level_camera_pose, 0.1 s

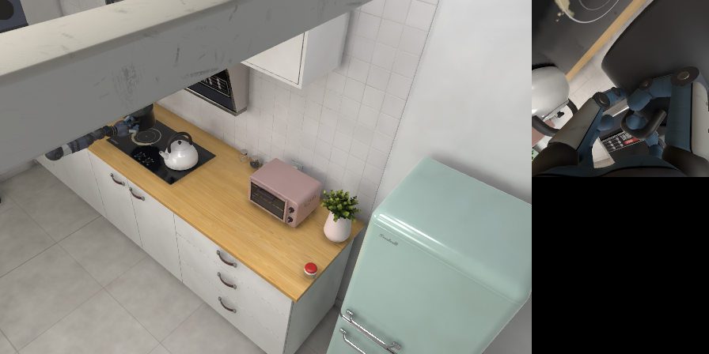R -715 1494 2123, 64 25 72, 10 -96 24, 7, tips 0 0 146, 23 0 109, 0 24 108, -23 0 108. Base. Camera 1680, 4 66 75, 100 -6 0
R321873781564525572510404524007t500500500i500500500m500500500r500500500 B500500500

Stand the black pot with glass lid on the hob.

R325882785564523573511403521000t500503498i502502503m493497489
